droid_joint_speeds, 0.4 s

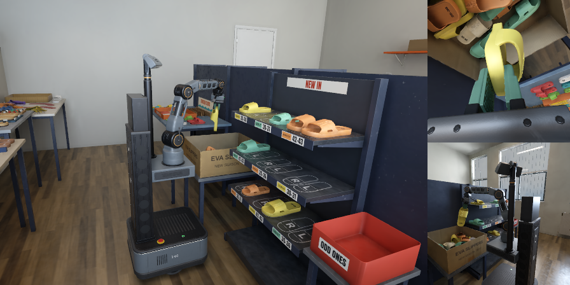R joints -23 11 79 10 81 -39, 470 212 1050, 8 23 -97, -88 47 4, 17. Torso joints 326. Base. Camera -414 -1715 1375, 39 88 -27, 92 -40 3

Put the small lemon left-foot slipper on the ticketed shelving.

[0.42, -0.07, -0.10, 0.22, 0.42, 0.06, 1.00, 0.000, 0.000, 0.000, 0.000]
